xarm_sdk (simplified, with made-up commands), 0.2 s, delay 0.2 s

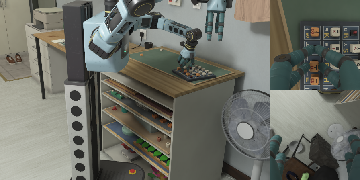R 493 -241 397, 0 0 -100, 0 100 0, 112, tips 19 -66 131, 19 66 131, -19 66 131, -19 -66 131. L 405 367 62, -18 29 -94, 85 53 0, 0, tips 19 6 130, 19 -7 131, -19 -16 131, -19 14 131. Base. Camera 377 -1387 636, -14 91 -39, 99 15 1
right.set_servo_cartesian([492.9, -240.6, 396.8, -180.0, -0.1, -180.0])
right.set_gripper_position(850)
right.move_thumb(18.6, -65.8, 131.2)
right.move_index(18.6, 65.7, 131.2)
right.move_middle(-18.6, 65.7, 131.2)
right.move_ring(-18.6, -65.7, 131.2)
left.set_servo_cartesian([405.3, 367.4, 62.4, 180.0, -20.0, 122.1])
left.set_gripper_position(0)
left.move_thumb(18.6, 6.2, 130.3)
left.move_index(18.6, -7.1, 130.6)
left.move_middle(-18.6, -16.5, 130.9)
left.move_ring(-18.6, 13.5, 131.3)
base.move(0.0, 0.0, 0.0)

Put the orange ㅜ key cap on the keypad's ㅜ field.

right.set_servo_cartesian([492.8, -240.5, 396.8, -180.0, -0.2, -180.0])
left.set_servo_cartesian([406.6, 369.1, 52.5, 180.0, -20.0, 121.7])
left.move_thumb(18.6, 4.5, 129.6)
left.move_index(18.6, -4.5, 129.4)
left.move_middle(-18.6, -10.7, 128.9)
left.move_ring(-18.6, 7.6, 129.3)
